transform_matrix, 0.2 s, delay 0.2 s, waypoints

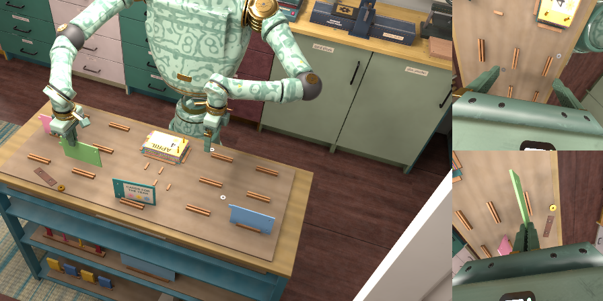R 562 -228 170, -1 0 -100, 100 -2 -1, 3. L 378 200 191, 4 0 -100, -100 -1 -4, 110. Base. Camera 1346 463 1166, -68 -15 -72, -31 95 10
right matrix: 0.020 1.000 -0.013 0.562 1.000 -0.020 0.004 -0.228 0.004 -0.013 -1.000 0.170; gripper: 0.003
left matrix: 0.008 -0.999 0.035 0.378 -1.000 -0.008 0.000 0.200 0.000 -0.035 -0.999 0.191; gripper: 0.110
base: 0.000 0.000 0.000

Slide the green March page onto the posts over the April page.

right matrix: 0.259 0.929 -0.265 0.512 0.963 -0.228 0.143 -0.171 0.073 -0.292 -0.954 0.200; gripper: 0.000
left matrix: -0.260 -0.890 0.375 0.383 -0.965 0.239 -0.103 0.118 0.002 -0.389 -0.921 0.201
base: 0.001 0.000 0.001
